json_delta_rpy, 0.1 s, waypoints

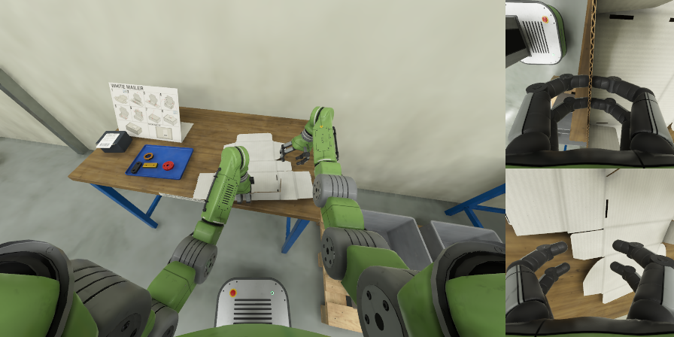R 657 -186 96, 0 31 -95, 2 95 31, 62, tips 18 -38 140, 18 40 141, -18 40 141, -18 -40 141. L 473 30 60, 0 -11 -99, 100 -1 0, 0, tips 18 7 130, 18 -6 130, -18 -7 131, -18 8 130. Base. Head 0 52. Camera 111 -1 724, 61 0 -79, 0 -100 0

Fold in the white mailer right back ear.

{"right": {"position": {"x": 10.0, "y": -8.0, "z": -14.0}, "rotation": {"roll": 0.2, "pitch": -0.8, "yaw": -0.5}, "thumb": {"thumb_x": 0.0, "thumb_y": 0.0, "thumb_z": 0.8}, "index": {"index_x": 0.0, "index_y": -0.7, "index_z": -0.1}, "middle": {"middle_x": 0.0, "middle_y": -0.5, "middle_z": -0.1}, "ring": {"ring_x": 0.0, "ring_y": 0.4, "ring_z": 0.0}}, "left": {"position": {"x": 0.0, "y": 2.0, "z": 6.0}, "rotation": {"roll": -2.5, "pitch": 0.1, "yaw": -0.2}, "thumb": {"thumb_x": 0.5, "thumb_y": -14.7, "thumb_z": -11.8}, "index": {"index_x": 0.0, "index_y": 22.8, "index_z": -17.0}, "middle": {"middle_x": 0.0, "middle_y": 23.6, "middle_z": -19.0}, "ring": {"ring_x": 0.0, "ring_y": -22.9, "ring_z": -17.2}}, "base": {"forward": -0.6, "left": -0.2, "turn_left": 0.0}}
